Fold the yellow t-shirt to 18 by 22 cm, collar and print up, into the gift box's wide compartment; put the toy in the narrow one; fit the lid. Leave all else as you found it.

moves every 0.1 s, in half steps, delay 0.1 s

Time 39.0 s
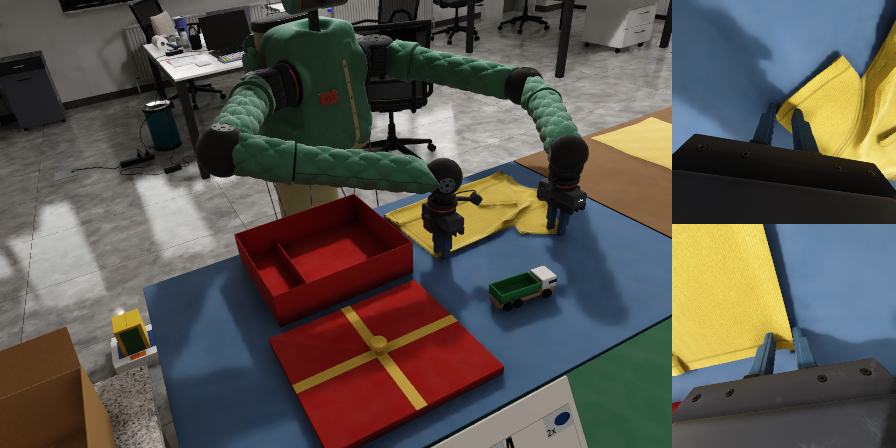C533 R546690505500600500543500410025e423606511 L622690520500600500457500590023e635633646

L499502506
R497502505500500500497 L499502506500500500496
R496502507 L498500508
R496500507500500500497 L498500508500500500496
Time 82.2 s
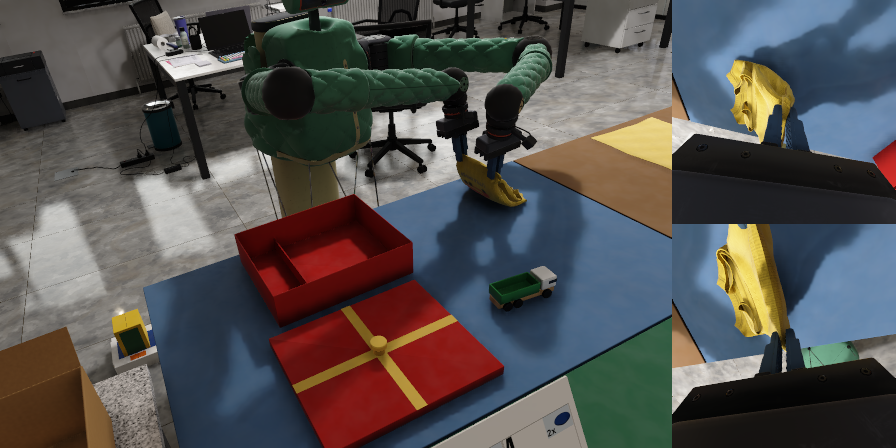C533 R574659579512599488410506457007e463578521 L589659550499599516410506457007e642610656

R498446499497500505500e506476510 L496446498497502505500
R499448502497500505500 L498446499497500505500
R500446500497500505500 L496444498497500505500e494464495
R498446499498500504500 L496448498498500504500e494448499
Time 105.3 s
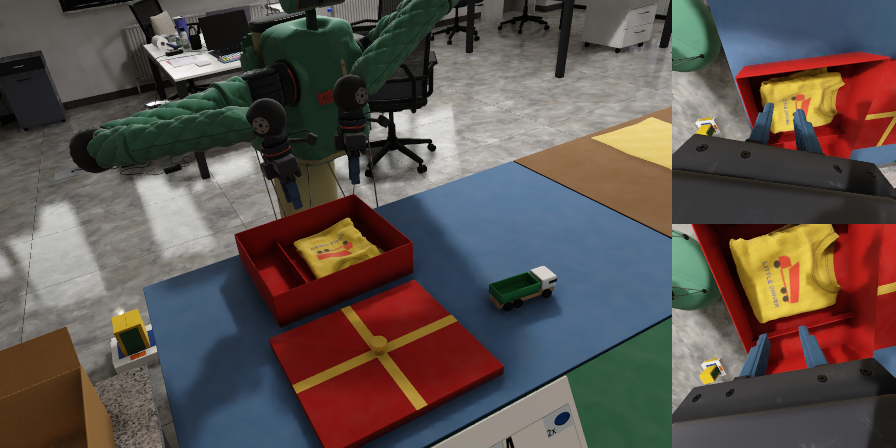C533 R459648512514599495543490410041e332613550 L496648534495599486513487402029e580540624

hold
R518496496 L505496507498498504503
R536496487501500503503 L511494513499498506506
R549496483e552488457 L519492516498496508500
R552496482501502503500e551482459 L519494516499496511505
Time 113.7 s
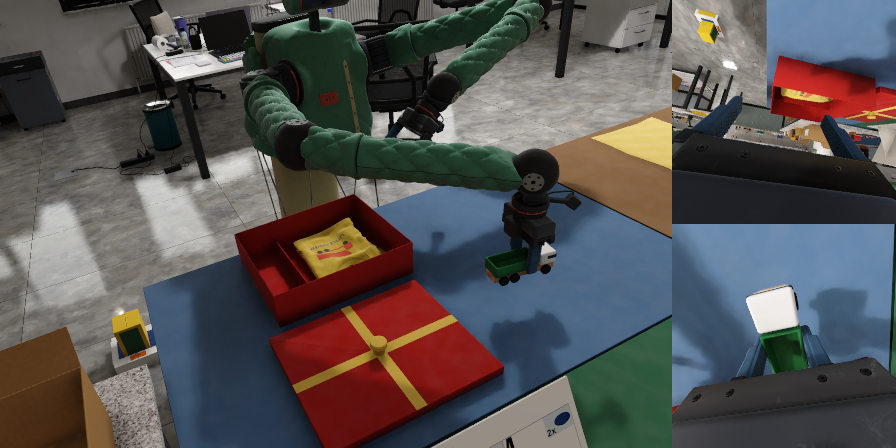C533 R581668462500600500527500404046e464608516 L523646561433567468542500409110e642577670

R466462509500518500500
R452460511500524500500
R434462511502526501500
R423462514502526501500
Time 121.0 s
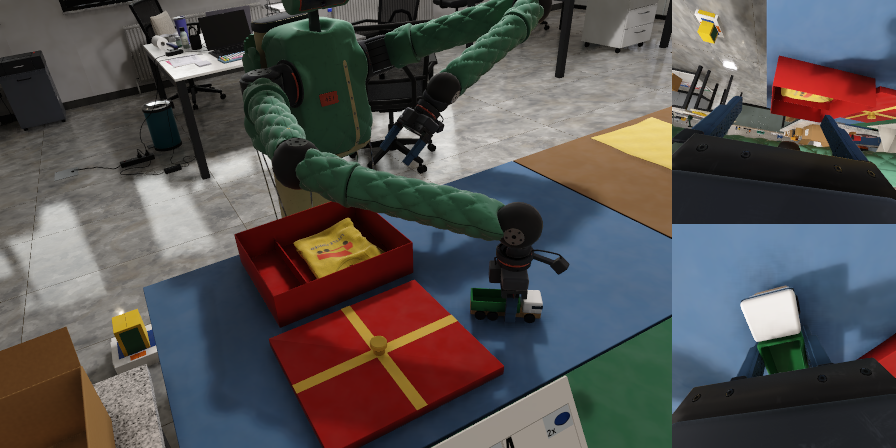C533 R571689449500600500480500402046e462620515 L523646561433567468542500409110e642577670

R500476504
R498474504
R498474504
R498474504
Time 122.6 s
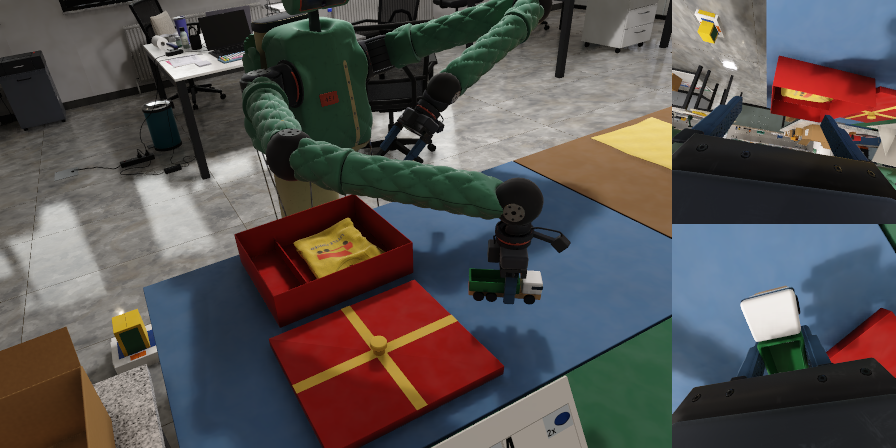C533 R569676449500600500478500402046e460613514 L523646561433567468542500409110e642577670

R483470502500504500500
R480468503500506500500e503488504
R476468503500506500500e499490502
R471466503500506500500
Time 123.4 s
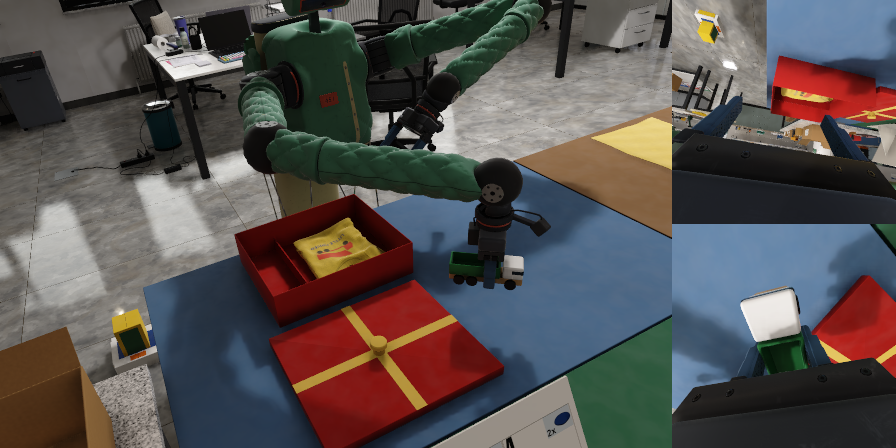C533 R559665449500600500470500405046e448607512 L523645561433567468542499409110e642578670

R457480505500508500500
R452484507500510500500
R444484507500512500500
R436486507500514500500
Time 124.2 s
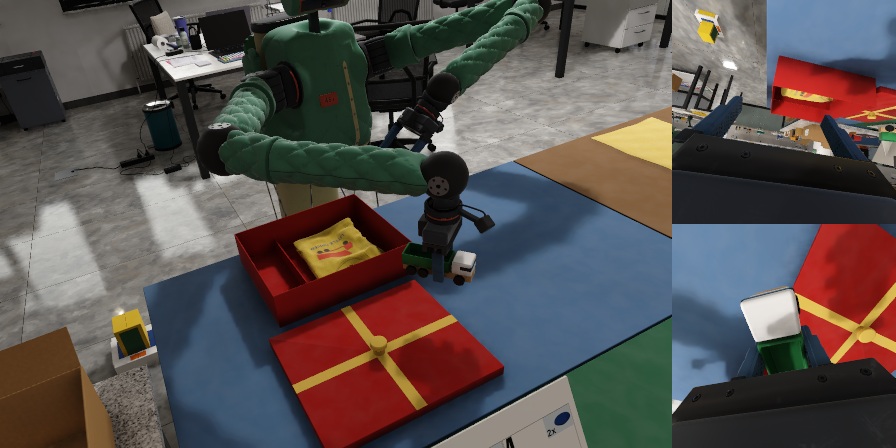C533 R534661451500600500453500412046e423605511 L523646561433567468542500409110e642578670

R405488514500516500500
R406490517502514501500
R408490518502514501500e432502510
R407492519502516501500e427502514
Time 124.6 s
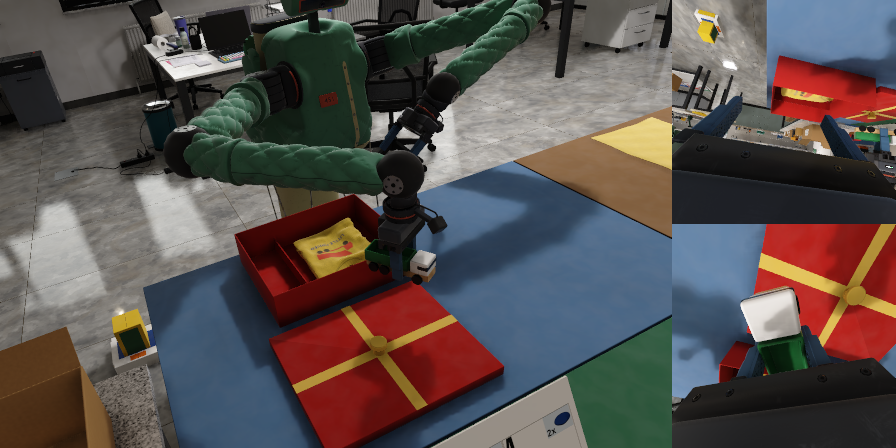C533 R515659454500600500444500417046e404605513 L523645561433567468542499409110e642578670

R412492522500516500500e428504517
R413496525500516500500e429510520
R421494527500516500500
R421496531502516501500
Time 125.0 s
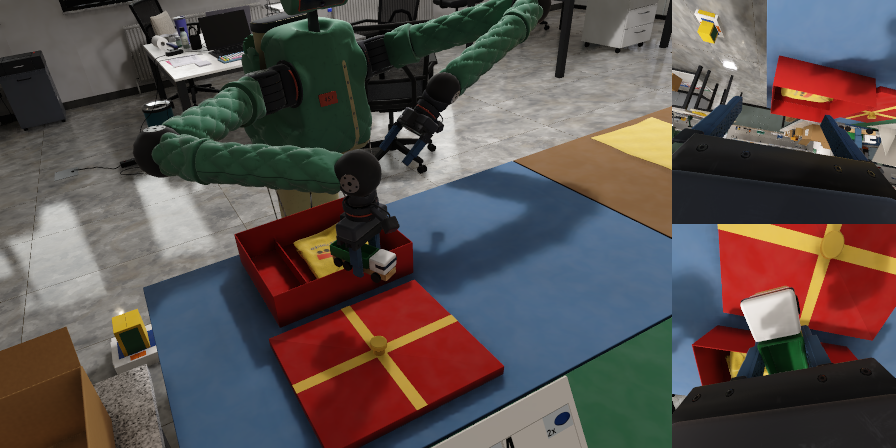C533 R497659458501600499435500424046e386605517 L523646561433567468542499409110e642578670

R418496537502516501500
R416496540500516500500
R417496543500516500500
R421498545502514501500
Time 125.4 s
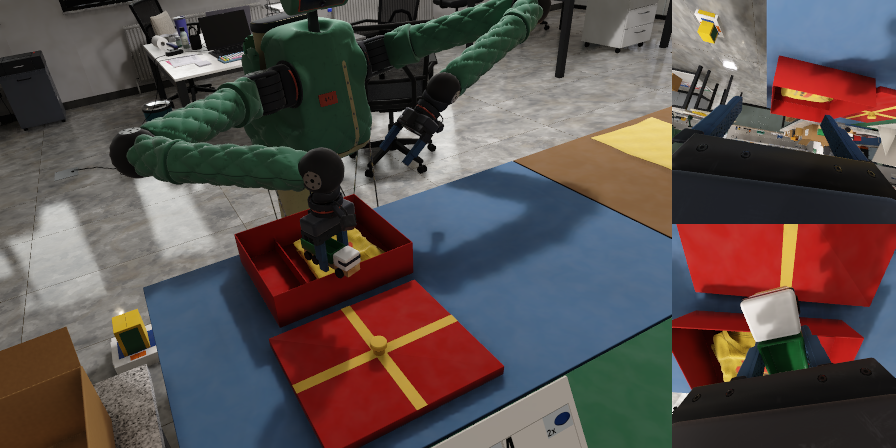C533 R479659465501600499426500432046e369608524 L523645561433567468542500409110e642578670

R425498545502514501500e441508532
R428498544502514501500e445506532
R434498540500514500500
R439500540500514500500
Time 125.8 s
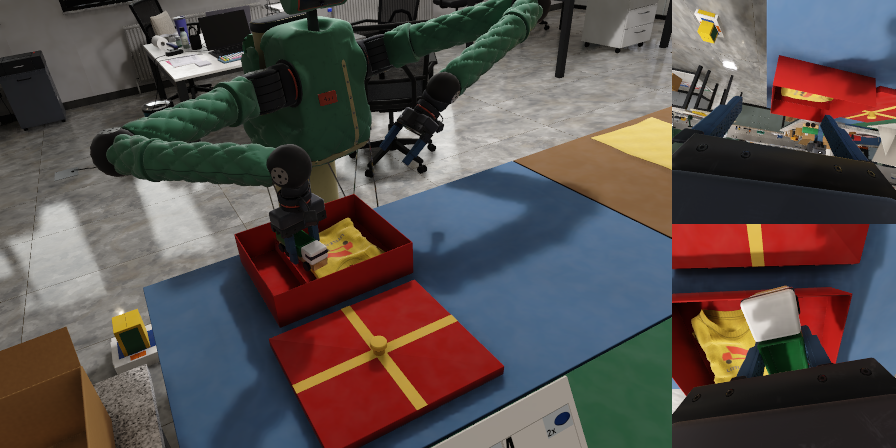C533 R464659474500600500420500440046e353609533 L523645561433567468542499409110e643578670

R445498537500514500500
R453498534502512501500
R461498532501512503500
R467500528499512502500
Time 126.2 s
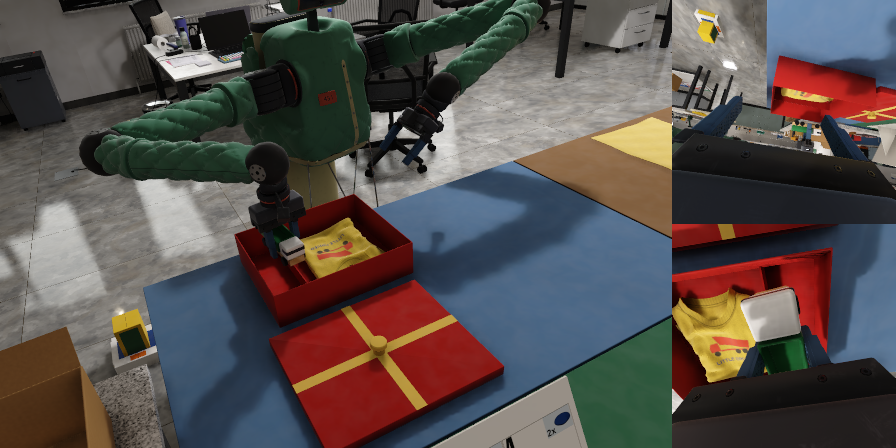C533 R452660481500600500414500450046e340612542 L523645561433567468542499409110e643578670

R475500523500508500500
R478500520500506500500
R484502519500504500500
R485504517500504500500
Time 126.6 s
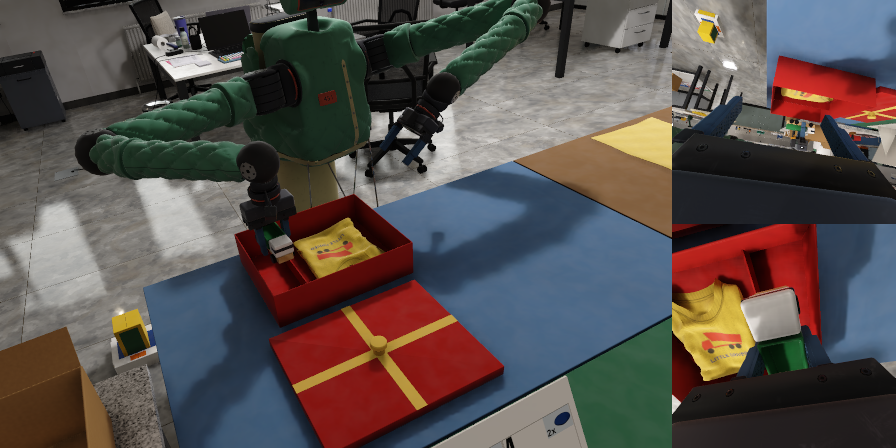C533 R448661485500600500411500454046e337613545 L523646561433567468542500409110e643578670

R486504515
R488504514500502500500
R494506512500502500500
R495504511500502500500
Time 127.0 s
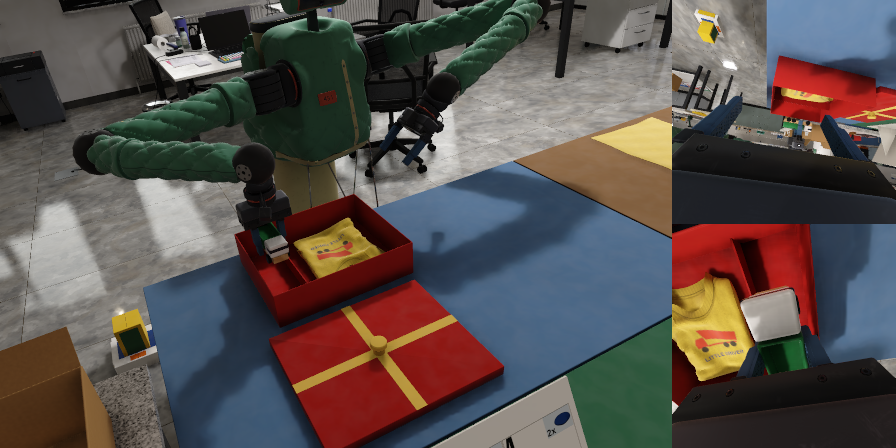C533 R445663488500600500410500456046e333614548 L523645561433567468542499409110e643578670

R496502507500502500500
hold
R501496503
hold
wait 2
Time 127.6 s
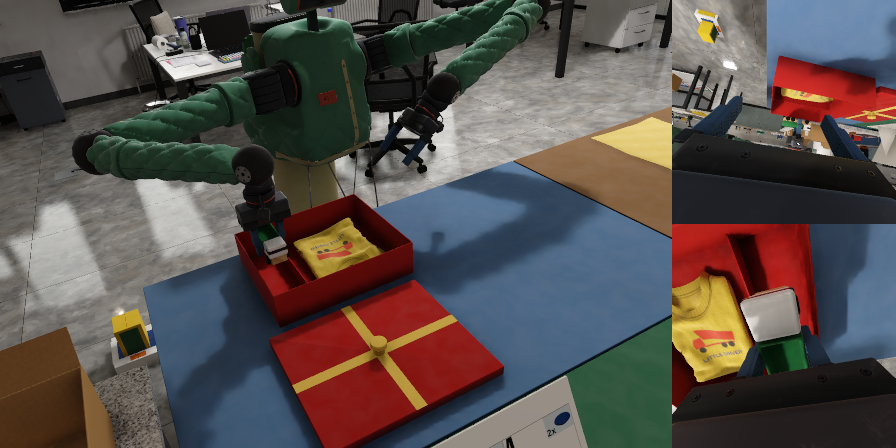C533 R444664488500600500410500456046e333615549 L523646561433567468542500409110e643578670

R501504503
R501516503
R501524503
R501526503
R500528504
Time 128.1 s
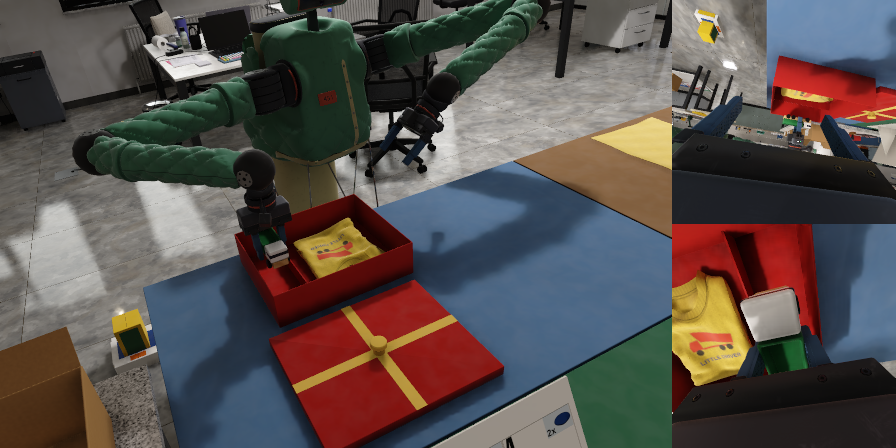C533 R444667488500600500410500456046e333615549 L523646561433567468542499409110e643578670

R500530504
R499530502
R499530502
R501528503
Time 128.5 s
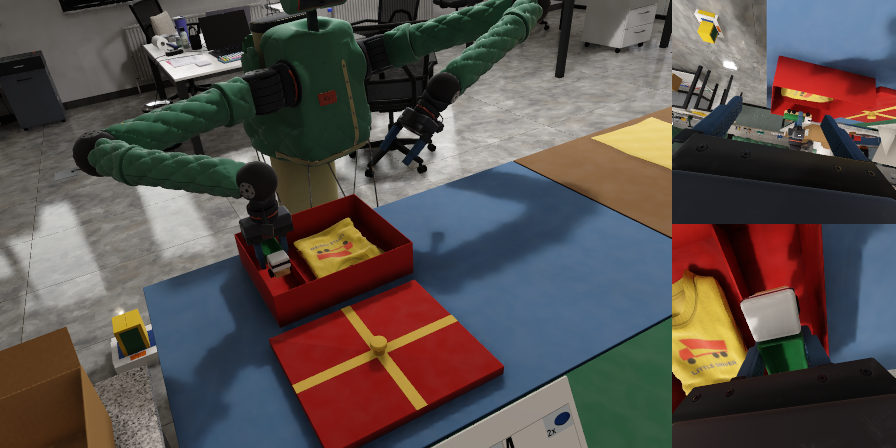C533 R444675488500600500410500456046e333616549 L523645561433567468542499409110e643578670

R501526503
R501524503
R501522503
R501520503
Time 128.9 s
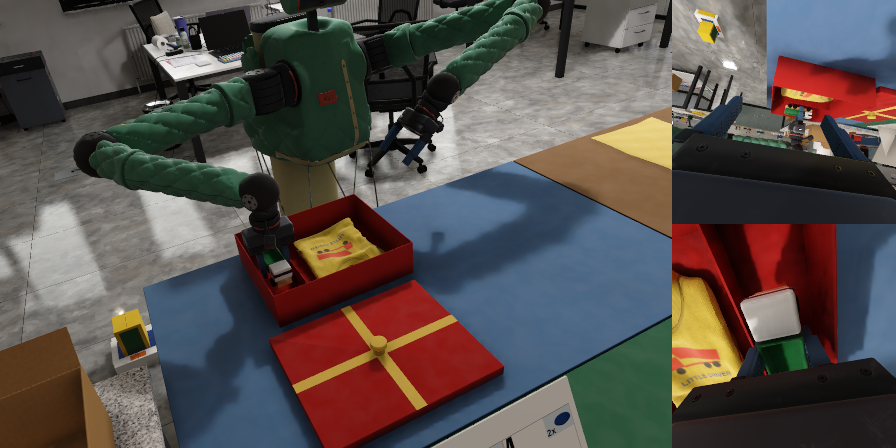C533 R444681488500600500410500456046e333617549 L523646561433567468542500409110e643578670

R501518503
R499514502
R498512504
R498510504
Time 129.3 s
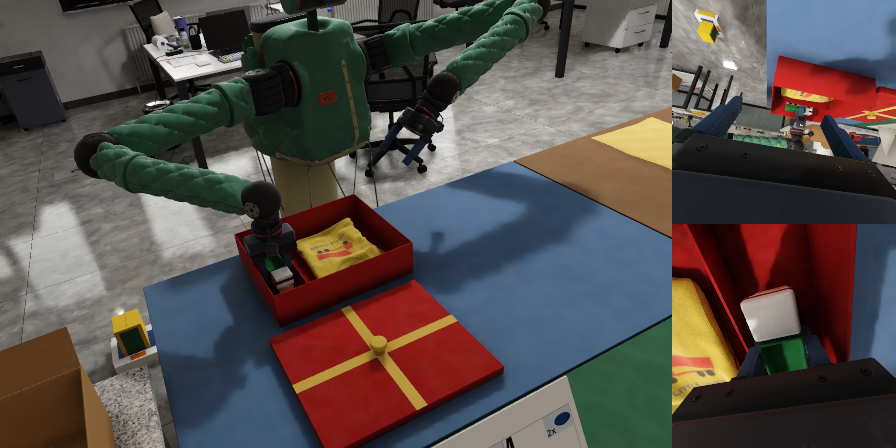C533 R445686488500600500410500456046e333617548 L523646561433567468542500409110e643578670

R501508503
R502504501
R501502503
hold
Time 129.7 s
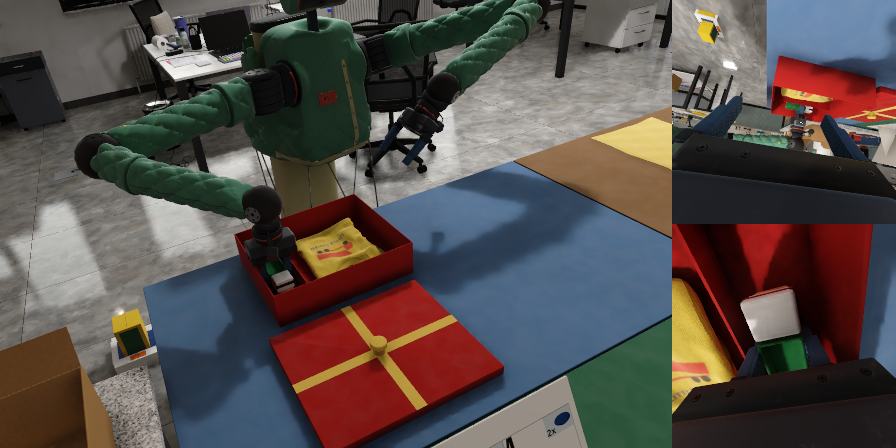C533 R444688488500600500410500456046e333618548 L523645561433567468542499409110e643578670

hold
R501498503500500500513
hold
hold
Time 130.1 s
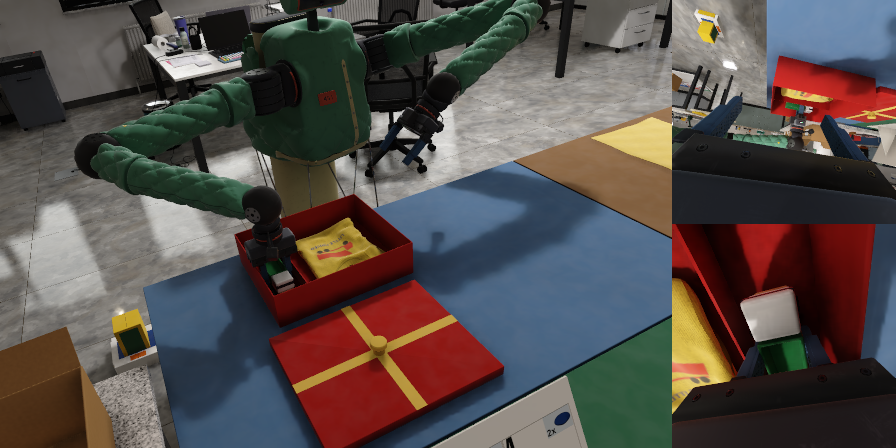C533 R444689488500600499410500456046e333618548 L523645561433567468542499409110e643578670

hold
hold
hold
R499480502
R499466502
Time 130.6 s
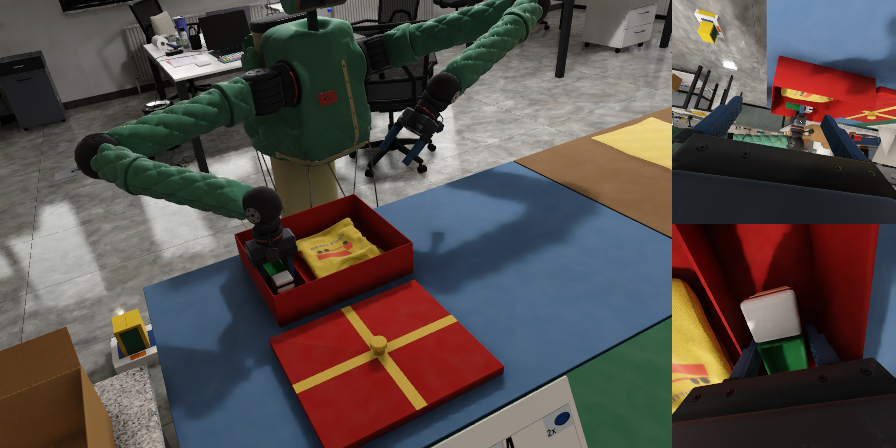C533 R445689488500600500410500456059e333618548 L523646561433567468542500409110e643578670

R501458503
R500460504
R501458503
R501460503
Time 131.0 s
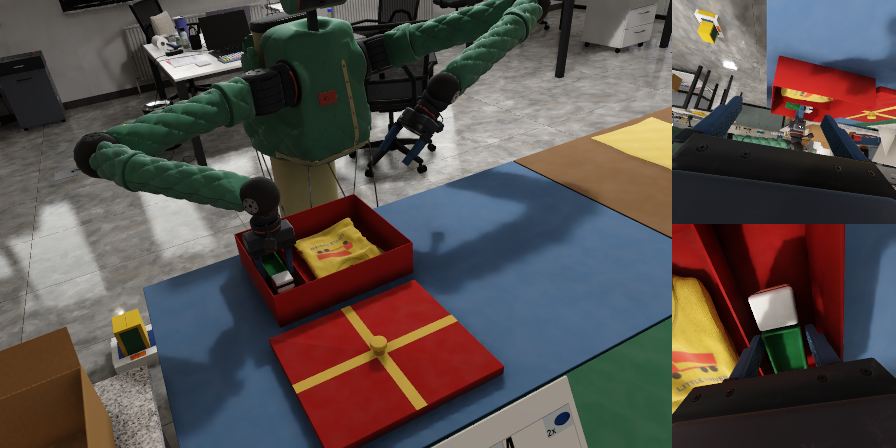C533 R444682488500600499410500456059e333617549 L523645561433567468542499409110e643578670

R501460503
R501460503
R499458502
R501462503
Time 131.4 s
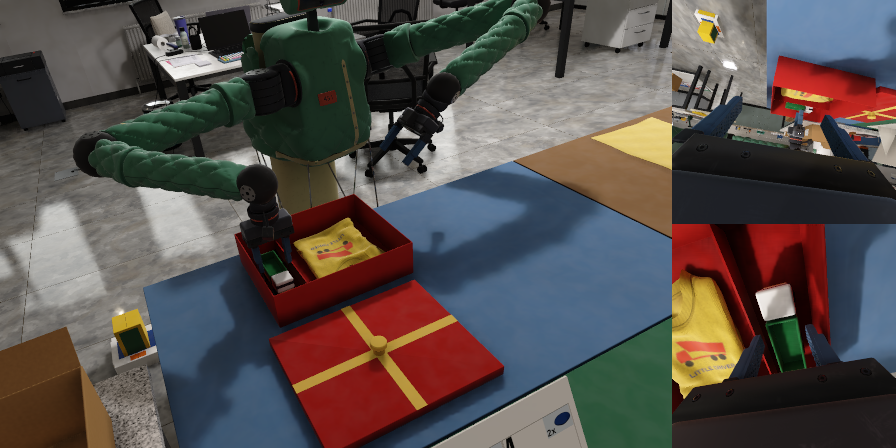C533 R444674488500600499410500456059e333616549 L523646561433567468542500409110e643578670

R501474503
hold
hold
hold
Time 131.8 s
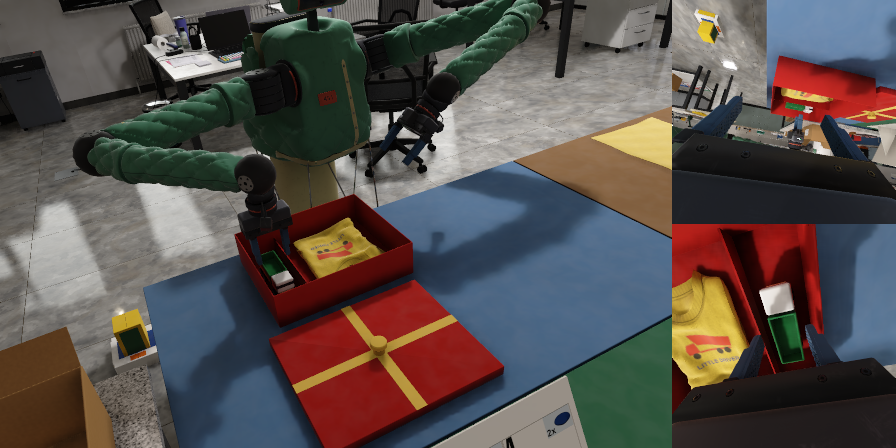C533 R444670488500600499410500456059e333616549 L523646561433567468542500409110e643578670

hold
R503488499
R506478497
R511472492e521488481 Le498510490
R512470490
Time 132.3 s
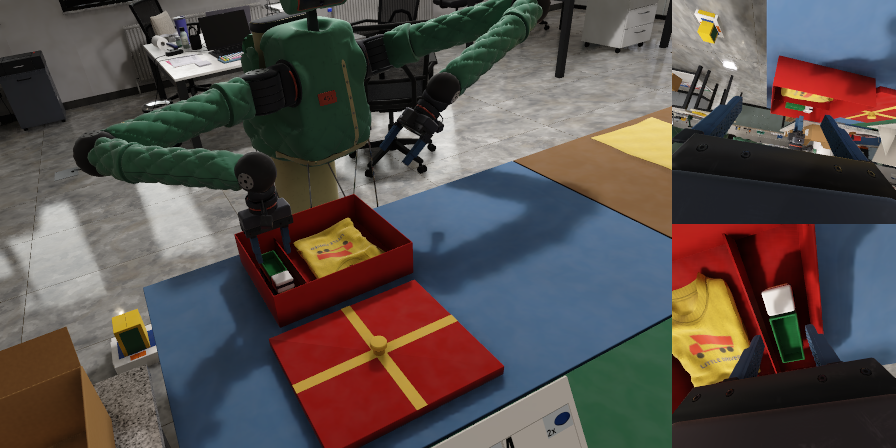C533 R445667488500600500410500456059e333616548 L523645561433567468542499409110e643578670

R514468487
R516472486
R518474482
R522476480
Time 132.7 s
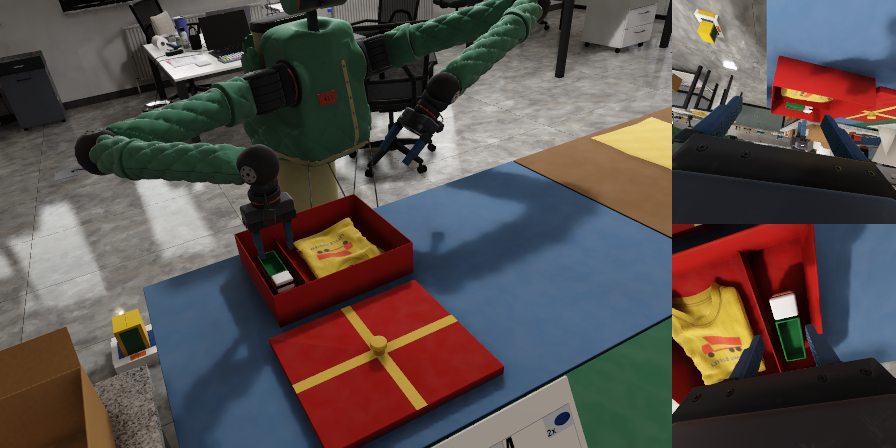C533 R448662484500600500410500456059e336614546 L523645561433567468542499409110e643578670

R524482476
R527488474
R533494467
R538496461
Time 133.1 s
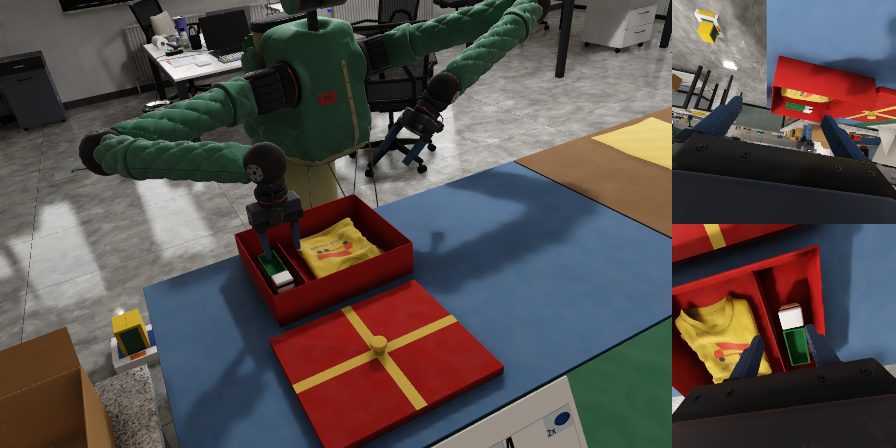C533 R453660478500600500410500456059e342612541 L523646561433567468542500409110e643578670

R546498454
R552496448e569484454
R557496442
R560494436
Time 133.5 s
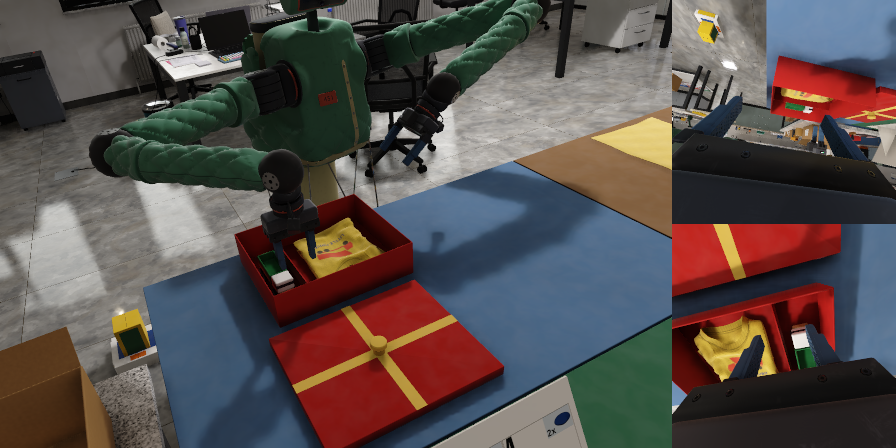C533 R465660466500600500410500456059e355609531 L523646561433567468542500409110e642578670

R563498435
R561498435500502500500
R563498434
R560496436e595494459
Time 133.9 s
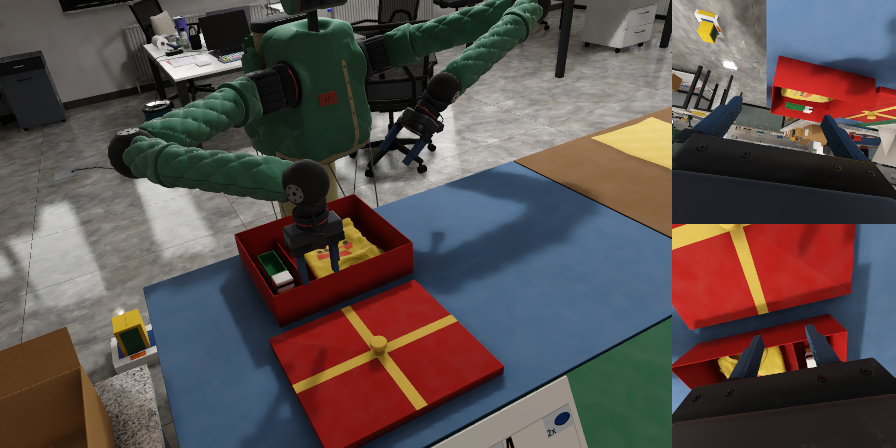C533 R476660453500600501410500457059e368608525 L523646561433567468542500409110e642578670

R559498438e595492464
R552498443
R549498449
R543498455
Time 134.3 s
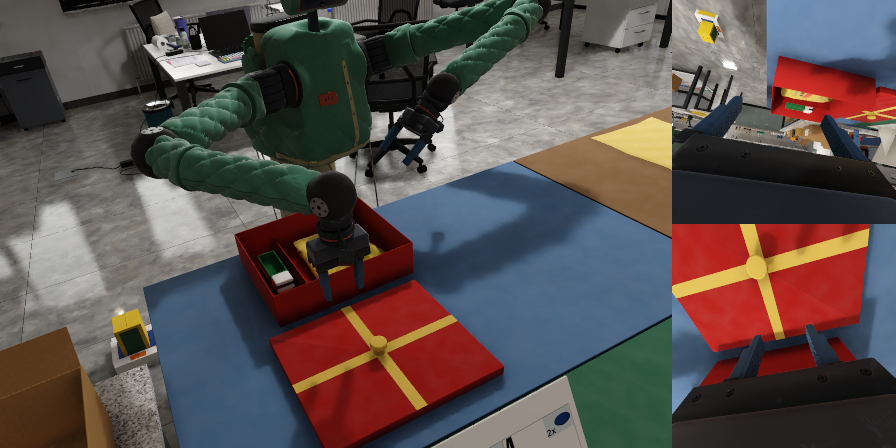C533 R487660440500600501410500457059e384606518 L523646561433567468542500409110e642578670

R535500462
R528502467
R524508472
R524514476
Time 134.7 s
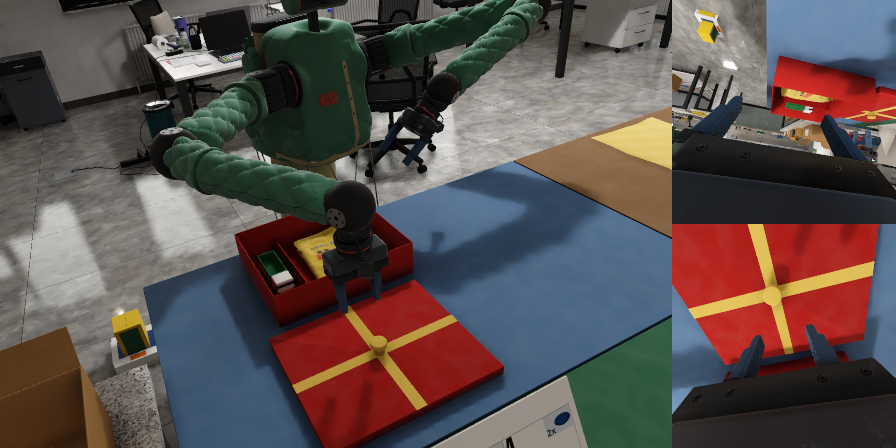C533 R494661432500600501410500457059e396606515 L523646561433567468542500409110e642578670

R520520479
R518524482
R513526484
R514524487
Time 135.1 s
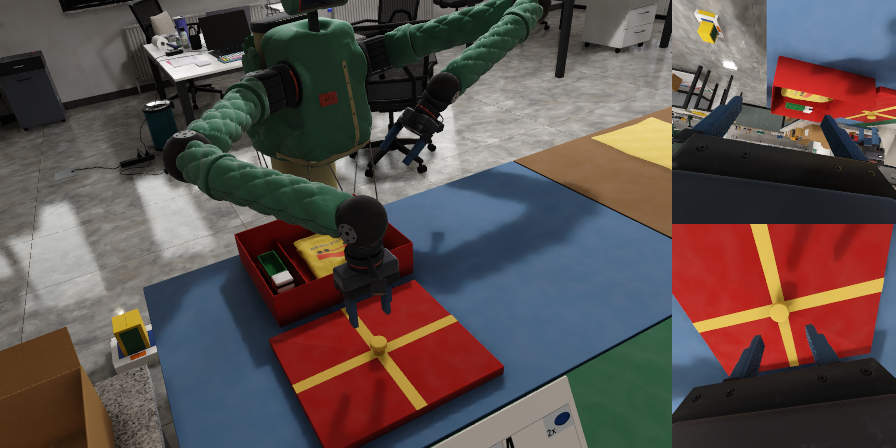C533 R498667427500600501410500457059e403608513 L523646561433567468542500409110e642578670

R512520490
R508518493
R504510497
hold
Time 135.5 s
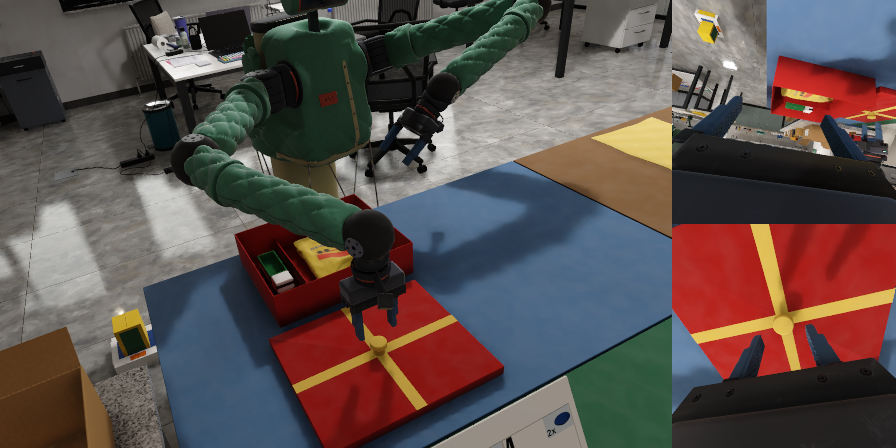C533 R501672424500600500410500457059e407611512 L523646561433567468542500409110e642578670

hold
R501494503
R501496503
R502502501
R502510501500500500497
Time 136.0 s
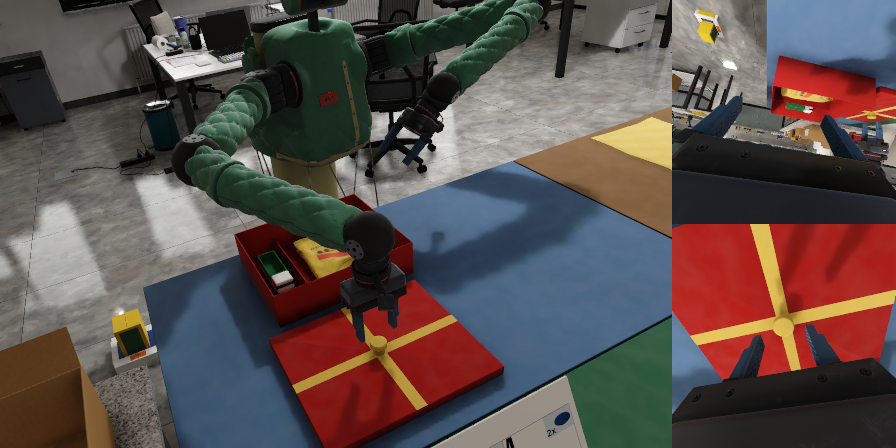C533 R501672424500600500410500457059e407611512 L523645561433567468542499409110e642578670

R502514501
R500518500
R500520500498500499497
R502522501498500499495
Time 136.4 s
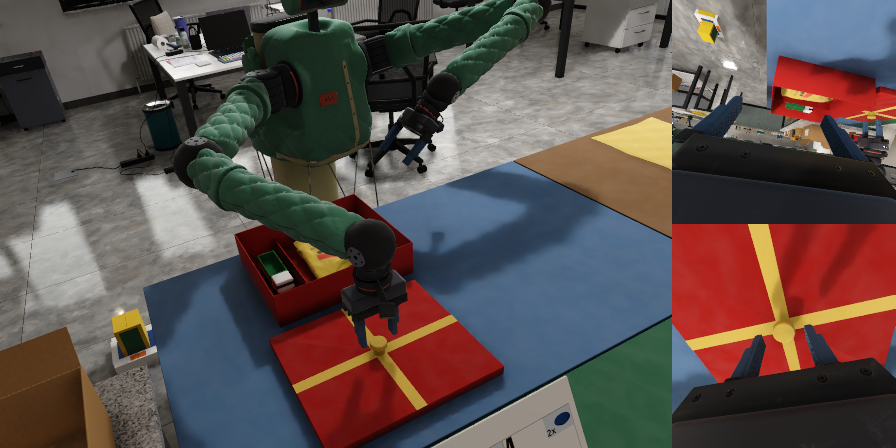C533 R501676424500600500410500457053e408612512 L523646561433567468542500409110e642578670

R501520503e527510496
R501518503e530508495
R499516502e527512496
R498514504499500502497e524522497
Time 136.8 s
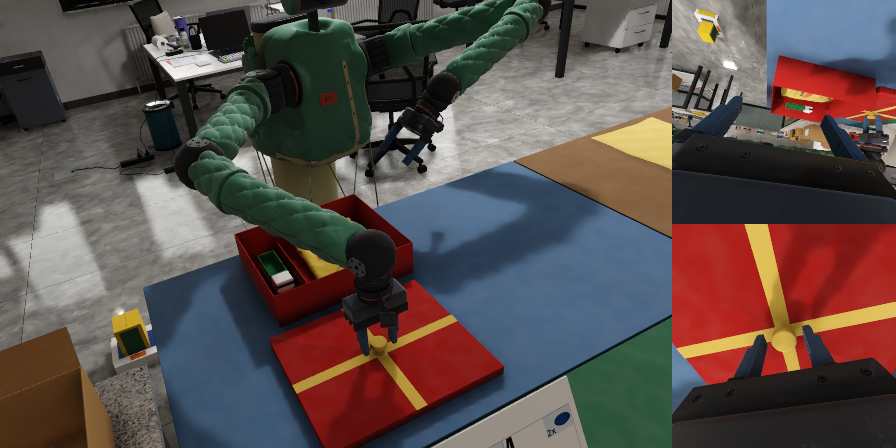C533 R501682423500600500410500457051e409614512 L523646561433567468542500409110e642578670

R500512504e527518496
R500508504
R501504503
R499498502
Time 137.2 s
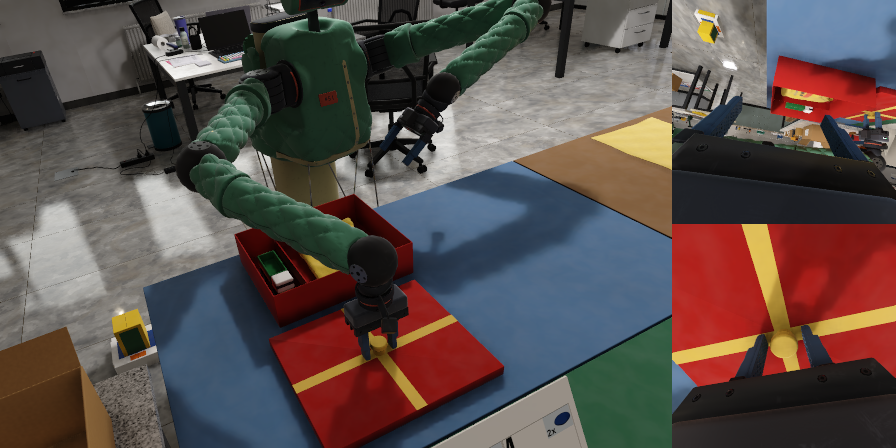C533 R501685423500600500410500457048e409615512 L523646561433567468542500409110e642578670

hold
R498496504500500500460
R500496504500500500460
R501496503500500500460
R501494503500500500461
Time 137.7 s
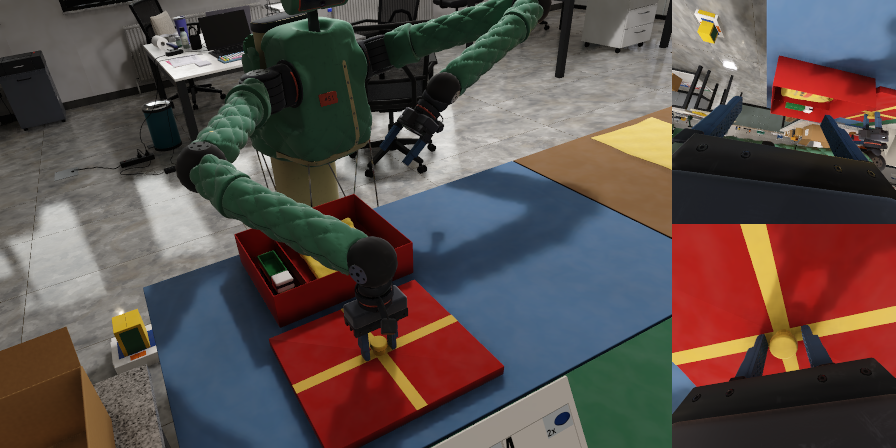C533 R501685423500600500410500457040e409615512 L523646561433567468542500409110e642578670

hold
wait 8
R501492503
hold
hold
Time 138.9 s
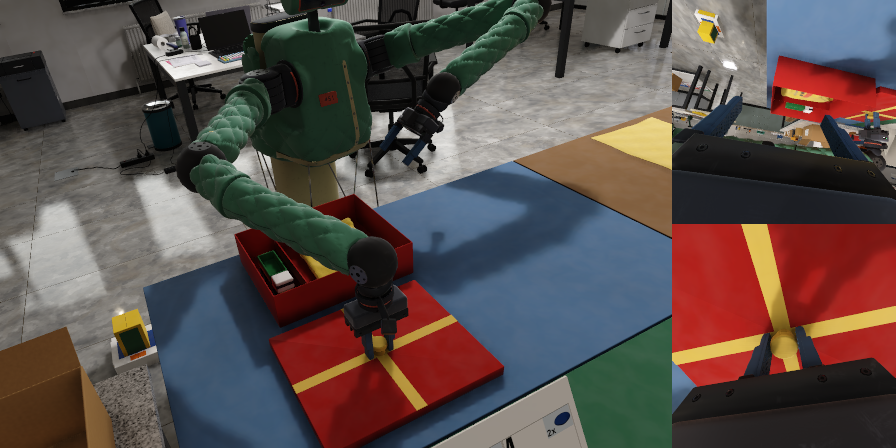C533 R501685423500600500410500457033e409615512 L523646561433567468542500409110e642578670

hold
R500486504
R500476504
R500470504
R500468504
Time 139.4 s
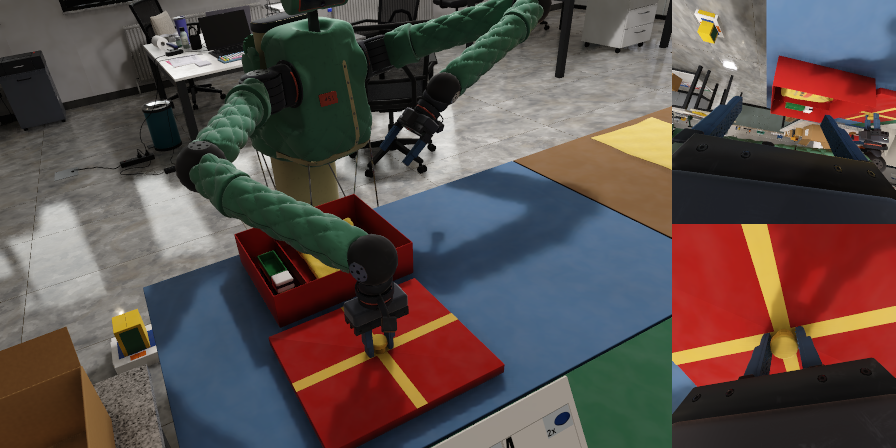C533 R501683423500600500410500457033e409614512 L523646561433567468542500409110e642578670

R499466502
R501466503
R501466503
R501466503
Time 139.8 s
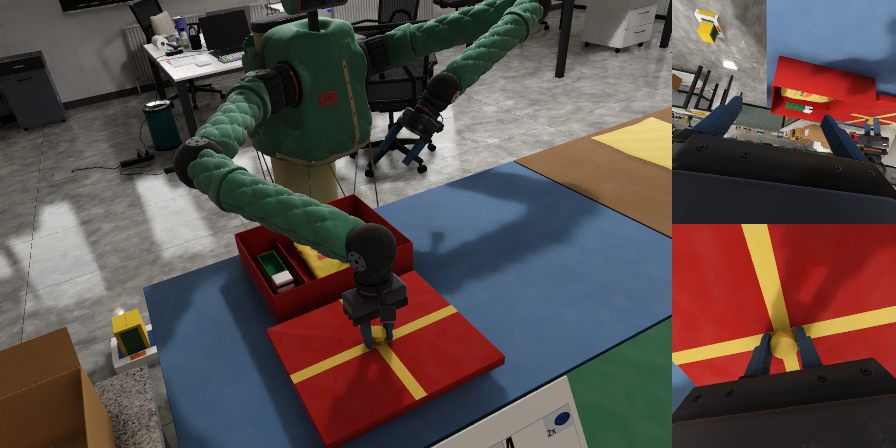C533 R501677424500600500410500457033e408612512 L523646561433567468542500409110e642578670

R499462502
R500464504
R500462504
R500462504
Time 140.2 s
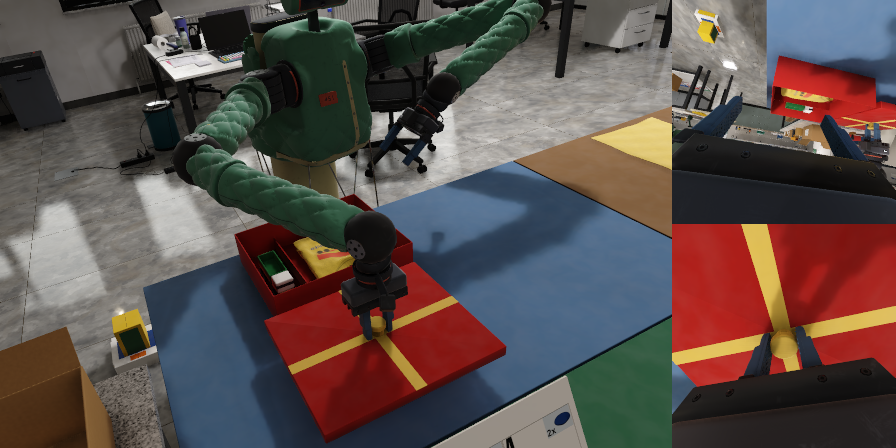C533 R501671423500600500410500457033e408610512 L523646561433567468542500409110e642578670

R500460504
R499460506
R496456512
R494454520
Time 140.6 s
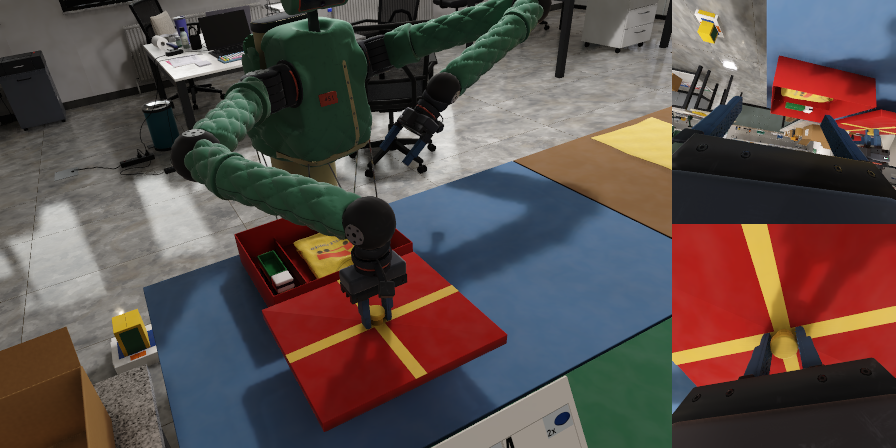C533 R501664424500600500410500457033e408607512 L523646561433567468542500409110e642578670

R493460523
R493472528
R490484533
R486490540
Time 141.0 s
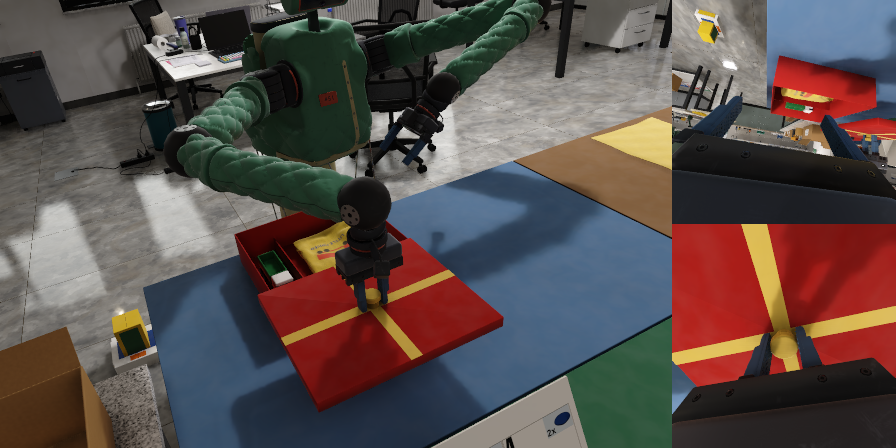C533 R500657428500600500410500457033e404605513 L523645561433567468542499409110e642578670

R482492549e475500505
R479492559e467500508
R477492567e461504509
R474494572e459508510
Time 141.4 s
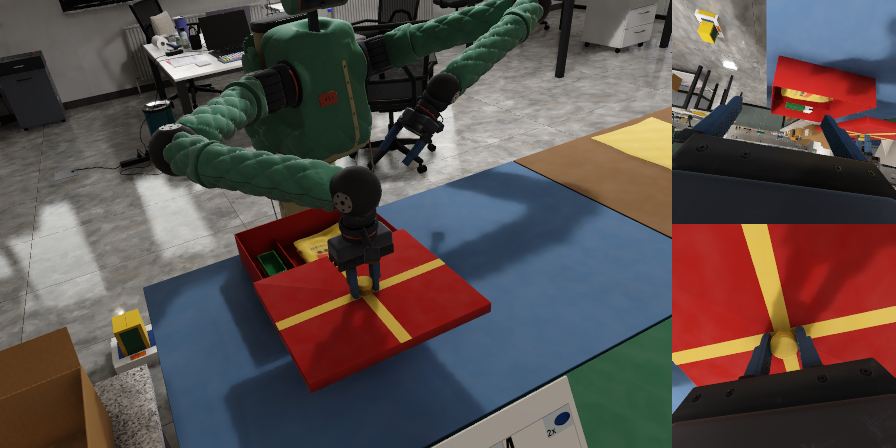C533 R496656437500600499410500457033e394604515 L523646561433567468542500409110e642578670

R471494577e455504513
R470494584
R468494587502498501500
R469496587
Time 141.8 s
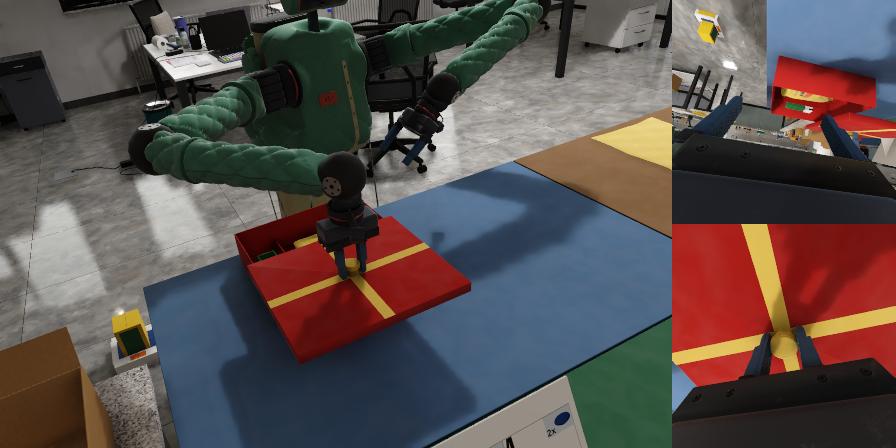C533 R490656453500600499410499457033e381604519 L523646561433567468542500409110e642578670

R468496589
R468496587
R469494585
R472494580
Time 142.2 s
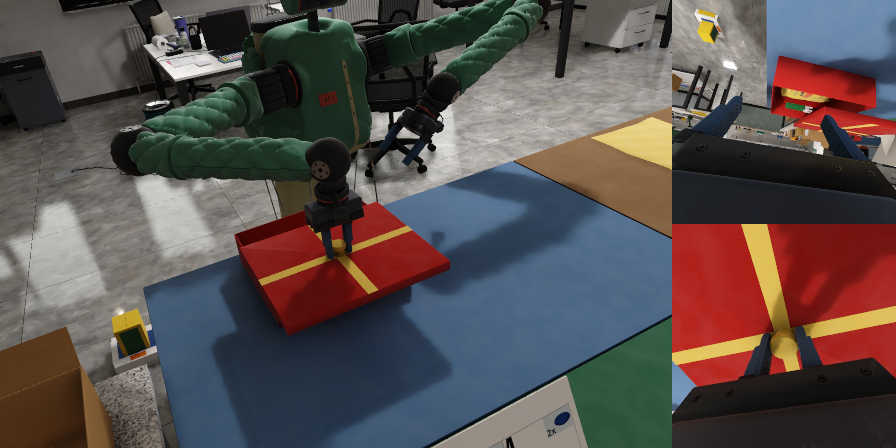C533 R484656470500600499410499457033e369606524 L523645561433567468542500409110e642578670

R473496574e467506517
R473496569e468500517
R476496564
R481494555500498500500
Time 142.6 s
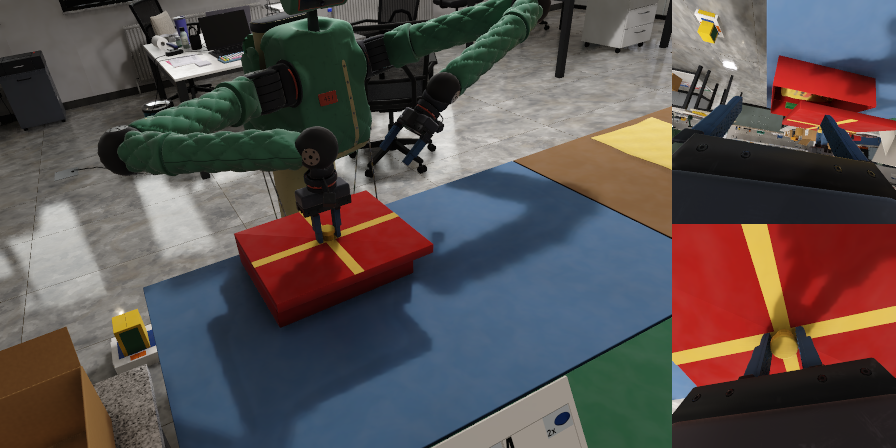C533 R478656485500600499410499457033e359607529 L523645561433567468542499409110e642578670

R484494548
R485496542
R489496535
R491496527
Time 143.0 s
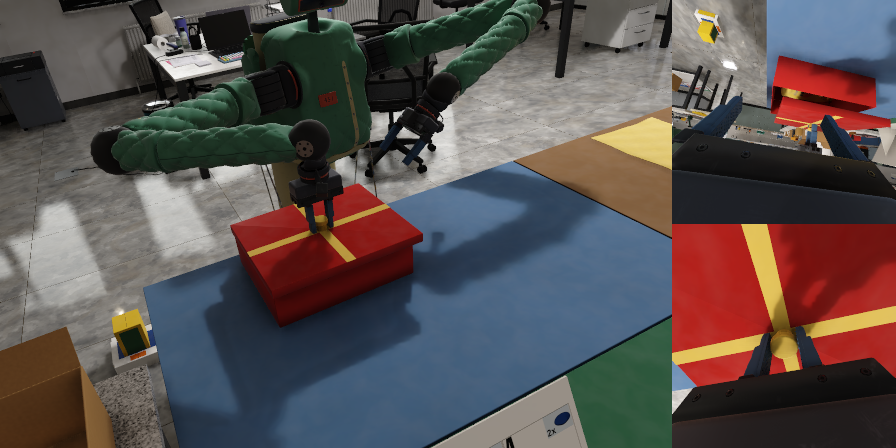C533 R474656496500600499410499456033e353609533 L523646561433567468542500409110e642579670

R493498521
R494502520
R495504518
R496504516
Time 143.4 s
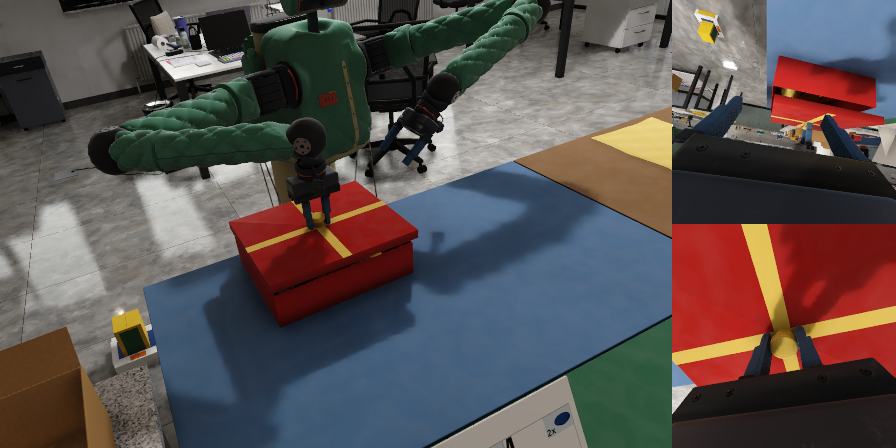C533 R473657500500600499410499456033e351609534 L523646561433567468542500409110e642579670

R495504513
R496506512
R497506510
R498504508
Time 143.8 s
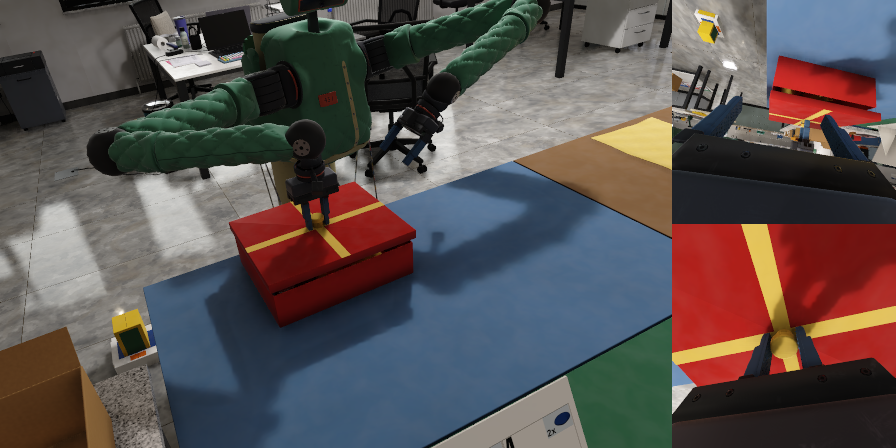C533 R472659502500600499410500456033e350610535 L523646561433567468542500409110e642579670

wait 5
R501496503
hold
hold
hold
R501496503
R501498503
